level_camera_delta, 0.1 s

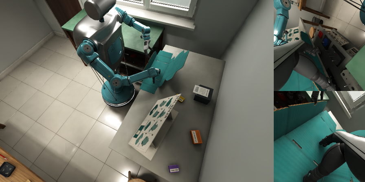R 119 1011 741, 12 99 -4, 40 -1 92, 96, tips 16 -11 123, 21 103 125, 4 109 125. L 78 983 1022, 48 86 -17, 39 -4 92, 96, tips 15 12 123, 21 -106 124, 4 -107 125. Base. Camera 1805, -5 86 51, 100 6 0

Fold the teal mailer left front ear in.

R497514499498500503491t502506501i500495501m501496502 L502502500500500500500t500500501m500500500 B500500500
